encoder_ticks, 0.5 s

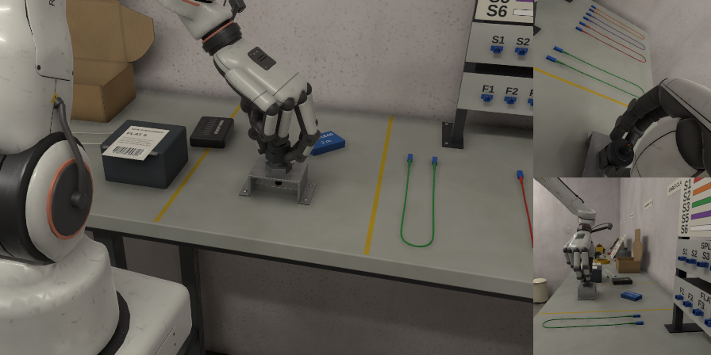R joints -5 17 116 -64 72 112, 547 -94 947, 8 -2 -100, -15 -99 1, 34, tips 20 39 176, 34 93 178, 9 95 177, -14 61 80, -31 59 72. Torso joints 539. Camera -302 -379 1418, 81 29 -51, 34 -94 0
1986,2240,3370,1325,2867,3323,34,20,39,176,34,93,178,9,95,177,-14,61,80,-31,59,72,539

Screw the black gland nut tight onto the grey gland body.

2045,2429,3080,1443,3272,3483,19,25,66,168,32,80,175,8,83,173,-14,60,80,-30,59,72,539
